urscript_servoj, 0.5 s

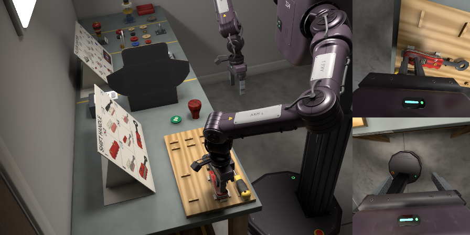R joints -67 147 7 133 -10 -18 146, 253 -208 934, 0 17 -98, 17 -97 -17, 110. L joints 62 64 -89 93 -67 -13 130, 433 350 917, 0 0 -100, 24 -97 0, 16. Torso joints 882. Base. Camera 553 1126 1851, 0 -79 -62, -99 8 -10
servoj([-1.1611, 2.5615, 0.1180, 2.3286, -0.1831, -0.3093, 2.5474]) # right
rq_move(0) # right
servoj([1.0903, 1.1161, -1.5453, 1.6218, -1.1639, -0.2231, 2.2742]) # left
rq_move(218) # left
set_torso([0.882])
set_base([0.000, 0.000, 0.0000])

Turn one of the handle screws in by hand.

servoj([-1.1623, 2.5616, 0.1183, 2.3279, -0.1826, -0.3098, 2.5472]) # right
servoj([1.0327, 1.1133, -1.4674, 1.6163, -1.1874, -0.2443, 2.8531]) # left
set_base([0.000, 0.000, -0.0002])
